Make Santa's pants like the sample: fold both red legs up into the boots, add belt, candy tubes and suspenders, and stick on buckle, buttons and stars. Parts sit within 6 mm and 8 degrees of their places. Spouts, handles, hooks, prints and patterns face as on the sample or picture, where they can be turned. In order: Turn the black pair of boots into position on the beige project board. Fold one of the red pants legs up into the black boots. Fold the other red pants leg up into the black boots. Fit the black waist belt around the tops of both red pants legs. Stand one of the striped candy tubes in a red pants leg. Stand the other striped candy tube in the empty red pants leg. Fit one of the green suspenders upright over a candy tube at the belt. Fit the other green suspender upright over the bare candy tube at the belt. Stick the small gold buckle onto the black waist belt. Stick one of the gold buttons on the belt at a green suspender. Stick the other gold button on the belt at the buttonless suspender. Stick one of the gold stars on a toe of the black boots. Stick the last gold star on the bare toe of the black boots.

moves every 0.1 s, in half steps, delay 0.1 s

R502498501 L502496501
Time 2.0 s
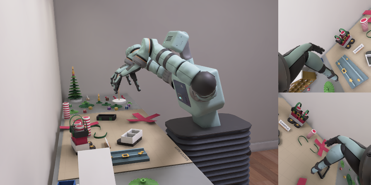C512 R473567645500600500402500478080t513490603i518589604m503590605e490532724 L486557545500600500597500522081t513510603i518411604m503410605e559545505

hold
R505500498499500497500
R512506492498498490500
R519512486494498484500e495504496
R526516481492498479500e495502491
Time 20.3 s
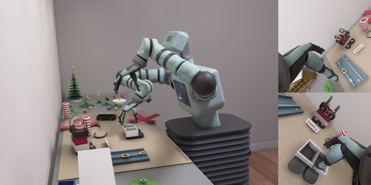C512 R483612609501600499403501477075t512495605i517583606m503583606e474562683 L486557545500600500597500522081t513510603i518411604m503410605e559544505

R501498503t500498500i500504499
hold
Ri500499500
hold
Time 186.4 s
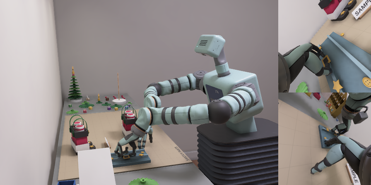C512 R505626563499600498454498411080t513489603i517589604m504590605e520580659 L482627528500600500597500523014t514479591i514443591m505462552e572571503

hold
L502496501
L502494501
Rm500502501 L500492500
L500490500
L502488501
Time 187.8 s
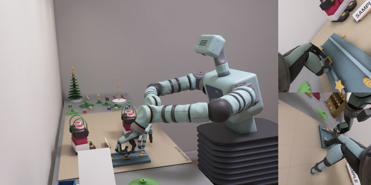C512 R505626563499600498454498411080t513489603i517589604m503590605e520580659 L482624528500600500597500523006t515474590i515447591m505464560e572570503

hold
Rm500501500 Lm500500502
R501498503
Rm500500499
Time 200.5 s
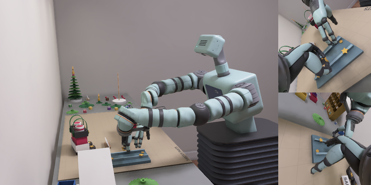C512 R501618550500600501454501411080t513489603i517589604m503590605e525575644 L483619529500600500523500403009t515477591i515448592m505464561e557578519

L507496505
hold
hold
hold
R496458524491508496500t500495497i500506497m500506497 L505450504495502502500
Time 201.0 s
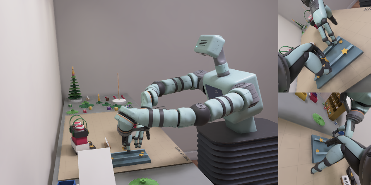C512 R501618550500600501454501411080t513489603i517589604m503590605e525575644 L483619529500600500522500403009t515477591i515448592m505464561e558578518

R490418548484516491500t498491495i500510494m500509494 L507404505491506505500
R487400560482518490500t499491495i500510494e475458568 L508386508491508505500
R488400558481520489500t500494497i501509495 L508390508489506504500
R487404555481520488500 L510400513487508505500
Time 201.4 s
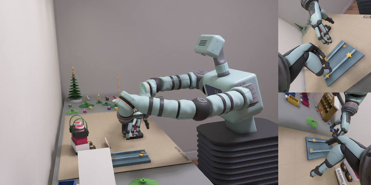C512 R499599561506599487442493419080t512480598i517596601m503598600e520567658 L484597529496600493518494402009t515477591i515448592m505464561e557566518

R487414555481520488500 L514414519486510507500
R487428560481520488500i500504497 L521432527483512508500e509464493
R486442562481522488500 L529448539481514509500
R488460564479522489500i500503497 L537466551478516510500
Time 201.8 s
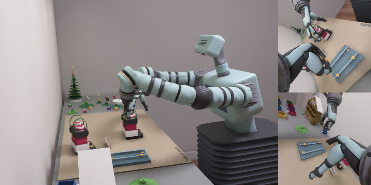C512 R496584571511596474431488429080t513480598i518597600m503599599e518562673 L487583533490598483511484402009t515477591i515448592m505464561e560558515

R486474568477522488500 L545480558475518513500
R484488572478524486500 L548492564473520512500
R484494572478526486500 L550498567473520512500
R484498574478524486500 L550502567472520514500
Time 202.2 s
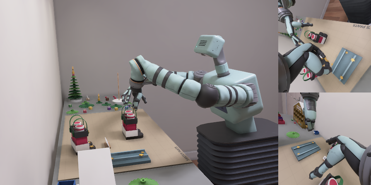C512 R492580587513587453416484448080t513480598i518598600m503599599e519565691 L497579547475590464499463407009t515477591i515448592m505464561e564557511

R485500576478524486500 L550502567472520514500
R484500578475524487500 L550500567473520512500
R483500580475526487500 L550500567473520512500
R485500581478526486500 L542500564473520512500
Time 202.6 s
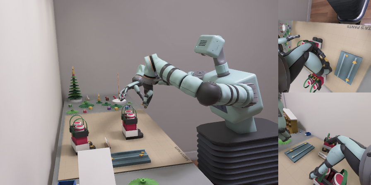C512 R488580604510576435407485468080t513480598i518598600m503599599e525569709 L507580561460577451491443418009t515477591i515448592m505464561e564554512

R485500581478524486500 L535500561473520512500
R483500580477524488500 L525500559473522512500
R484502578477524488500 L517500555472522514500
R485506574478524486500e547500557 L508500551472520514500
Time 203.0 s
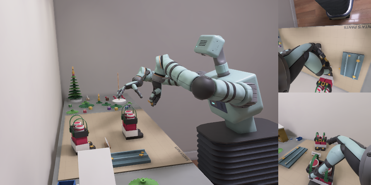C512 R484580619504564423402489485080t513480598i518598600m503599599e535571725 L512580572446563444486428432009t515477591i515448592m505464561e559549520

R487516566480524487500e543502547 L500502550473520512500
R493540547481520489500e533520534 L496506550473520512500
R495566531484516491500 L494514550472520514500
R498586514488514493500 L489524550472520514500
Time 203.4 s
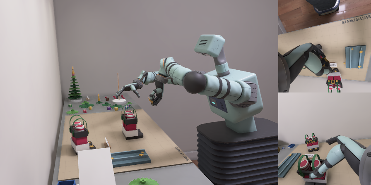C512 R482586631496551414400498503080t513480598i518598600m503599599e544575733 L511581584432544442486414452009t515477591i515448592m505464561e553547532

R501590503490514493500 L484534552472520514500
R505560498493508497500 L481546555472520514500
L480556557472522514500e469556567
L477566558472522514500
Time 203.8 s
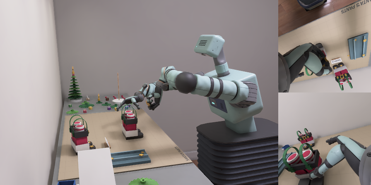C512 R481602633492545411401502510080t513480598i518598600m503599599e546586733 L505591598418521447490403477009t515477591i515448592m505464561e546553547

L475574559474520515500
R501496498 L474576561474520515500
L476570555475520513500
L486542533483514508500
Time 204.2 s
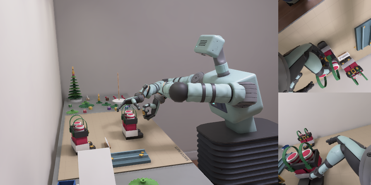C512 R481602633492545411401502510080t513480598i518598600m503599599e545586733 L499605610411504455498400496009t515477591i515448592m505464561e543568562

L498514510
hold
hold
hold
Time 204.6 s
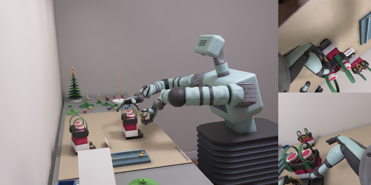C512 R481601632492545411401502510080t513480598i518598600m503599599e545586733 L498608613409499459500400501009t515477591i515448592m505464561e543570564

hold
hold
hold
R503496497 L502496494
R504496495 L501496494
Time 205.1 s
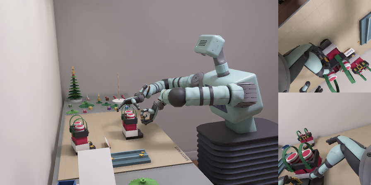C512 R481602633492545411401502510080t513480598i518598600m503599599e545586733 L498608612409500459500400501009t515477591i515448592m505464561e543570563

hold
hold
R502498496 L502498496
R501506477 L491498492497500501500
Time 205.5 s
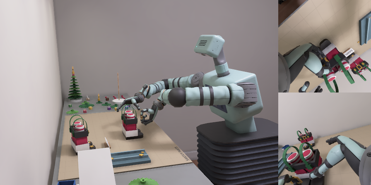C512 R481602632492545411401502510080t513480598i518598600m503599599e545586733 L498609612409500459500400501009t515477591i515448592m505464561e543570563

R500514459 L480496487
R500516454 L476498485498500499500
R503512458 L480498487498500499500
R505508463 L487496490
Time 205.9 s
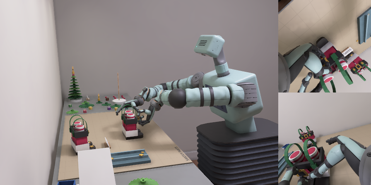C512 R481606622492545411401502510080t513480598i518598600m503599599e541594726 L492609609409499459500400503009t515477591i515448592m505464561e543571561

R505506469 L492494494
R504506471 L497496497
R503506473
R503502482
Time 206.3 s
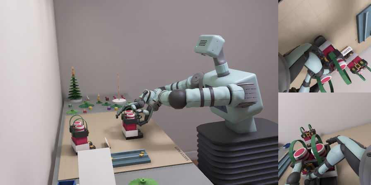C512 R481607617492545411401502510080t512479598i518598600m503599599e538599720 L491609609409499459500400503009t515477591i515448592m505463561e543571561

hold
R504498495500502500500
Rt502501500
L502494501500500500500
Rt503501500
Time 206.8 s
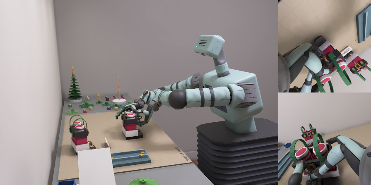C512 R481607616493545411400502509080t512480598i518598600m503599599e538598720 L491609608408499460500400503009t515477591i515448592m506463561e543571560

hold
Rt502503502i500494503m500498502
Rt501508505i500484505m500493505
Rt501511506i500481504m500489505
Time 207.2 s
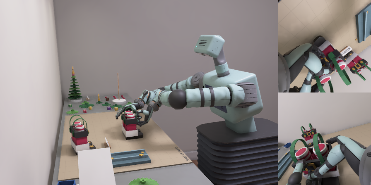C512 R481607616493545411400502509080t512482600i518587605m503595602e538598720 L491609608408499460500400503009t515477591i515448592m505463562e543571560

Ri500487502m500488504
Rt501513504m500488502
Rt501515503i500501500m500490501
Rm500495500
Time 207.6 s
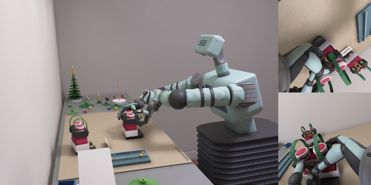C512 R481607616492545411400502510075t513493604i518579605m503582605e538599720 L491609608408499460500400503009t515477591i515448592m505463561e543571560

Rt500498500m500495500
Rt500503501i500495501m500499500
Rt500508502i500492501m500498500
Rt500516502i500491501m500498500
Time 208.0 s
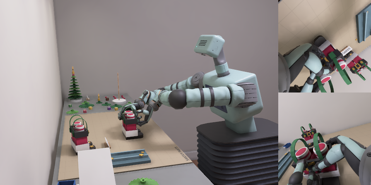C512 R481608616492545411401502510073t513494604i518579605m503581605e538599720 L491609609408499460500400503009t515477591i515448592m505463561e543571560

Rt500514502m500497500
hold
hold
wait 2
Li500501499
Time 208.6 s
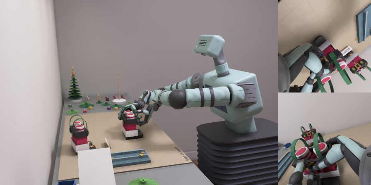C512 R481608616492545411401502510071t512496605i518578605m503580605e538599720 L491609609408499460500400503009t515477591i515447593m505463561e543571560

Li500501500
Lt500501500i500499500
Lt500502500i500499500
Lt500503500i500498499
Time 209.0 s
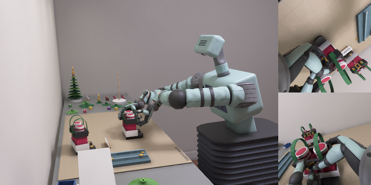C512 R481608616492545411401502510070t512497605i518578605m503580605e538599720 L491609609408499460500400503010t515478591i514446593m505463561e543571561

Lt500504500i500497499
Lt499508501i499492499m500500501
Rt501511501m500496500 Lt498507500i499493499
Lt499503500i500496499
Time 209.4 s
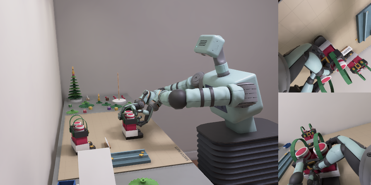C512 R481608616492545411401502510069t513497605i518578605m503580605e538599719 L491609609408499460500400503021t514485591i514439592m505464562e543571561

Lt500498499
Li500501500
Lt500498500
L508496501
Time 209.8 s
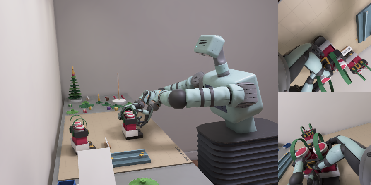C512 R481608616491545411401502510069t513497605i518578605m503580605e538599719 L491609609408499460500400503020t514483590i514438592m505463562e543571560

L514496504
L530498511
L550498520
L549496519
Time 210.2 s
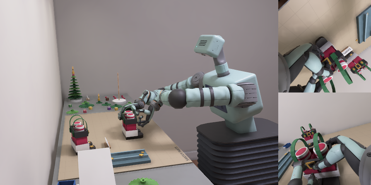C512 R481608616492545411401502510069t513497605i518578605m503580605e538599720 L495609611408499460500400503019t514483591i514439592m505463562e543570563

L527498509e501504509
Le499510502
hold
hold
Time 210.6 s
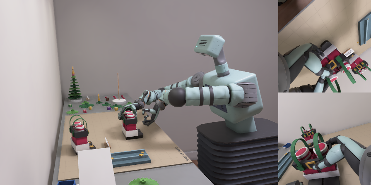C512 R481608616492545411401502510069t513497605i518578605m503580605e538599719 L500609613408499460500400503019t514483591i514439592m505463562e543570564

Rt501512501i499491500
Rt501513501m500496500
hold
hold
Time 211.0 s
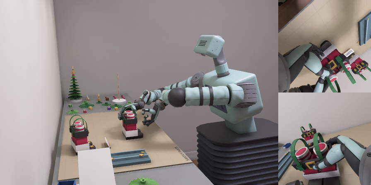C512 R481608616492545411401502510068t513498605i518577605m503580605e538599719 L500609613408499460500400503019t514483591i514439592m505463562e543570564

Rt501510501i500494501m500497500
Rt500503500i500498500m500499500
Rt500499500i500501500m500501500
Rt500499500m500502500
Rt500498500i500502500m500502500
Rt500498500i500502500m500503500
Rt500495499i500507500m500506500
